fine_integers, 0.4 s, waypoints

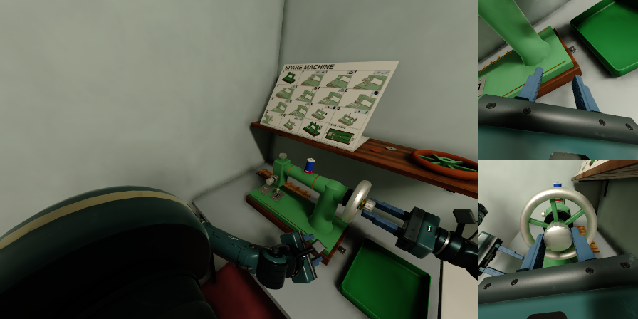R 585 77 1015, -1 100 1, 98 0 20, 43. L 452 147 884, 89 -11 -45, -37 -74 -56, 50. Base. Head 50 29. Camera 88 69 1357, 57 67 -48, 76 -65 0
58532,7708,101506,-10952,-13506,-13571,4335,45245,14736,88390,-22623,9519,-14530,4974,0,0,0,8651,5056

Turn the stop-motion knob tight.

58590,7782,101503,-12749,-10731,-10661,3741,45249,14752,88384,-22625,9518,-14532,4974,-2,9,3,8633,5059
